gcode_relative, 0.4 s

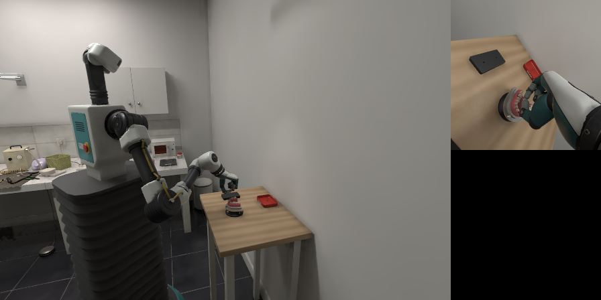R 369 -392 958, -3 -14 -99, 95 -32 1, 0, tips 17 37 106, 19 53 107, 6 45 65, -10 42 58, -22 41 53. Base. Camera -430 -959 1441, 78 58 -25, 59 -81 -2

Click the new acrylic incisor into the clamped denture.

G91 G1 X-18.7 Y-15.7 Z-10.1 A3.5 B-10.0 C-6.1 S0.0
